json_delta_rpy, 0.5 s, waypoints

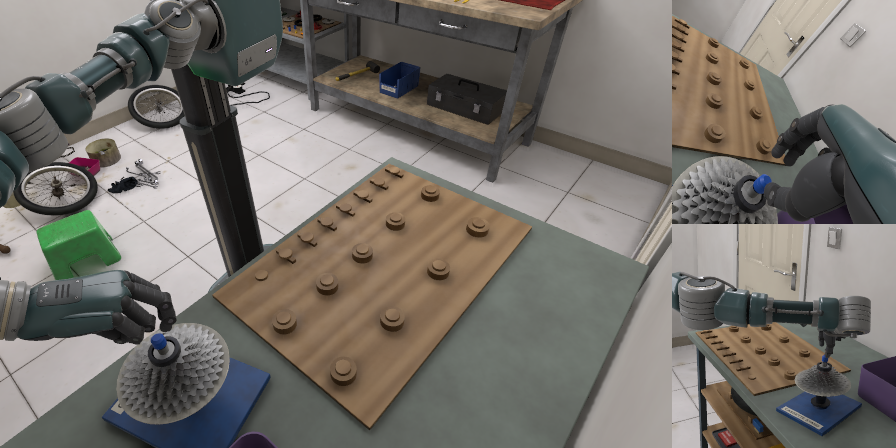R 427 -588 196, 22 28 -93, 53 77 36, 25, tips 15 27 125, 24 67 125, 6 67 126, -10 40 66, -21 39 60. Base. Camera 815 -719 653, -42 61 -67, 84 55 -4

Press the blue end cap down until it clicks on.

{"arm": {"position": {"x": -0.1, "y": -0.3, "z": 4.8}, "rotation": {"roll": 7.1, "pitch": -4.6, "yaw": -0.9}, "thumb": {"thumb_x": 0.1, "thumb_y": -0.1, "thumb_z": 0.0}, "index": {"index_x": 0.0, "index_y": 0.5, "index_z": 0.0}, "middle": {"middle_x": 0.0, "middle_y": 0.3, "middle_z": 0.0}, "ring": {"ring_x": -0.1, "ring_y": 0.0, "ring_z": -0.2}, "little": {"little_x": 0.2, "little_y": 0.0, "little_z": 0.1}}}
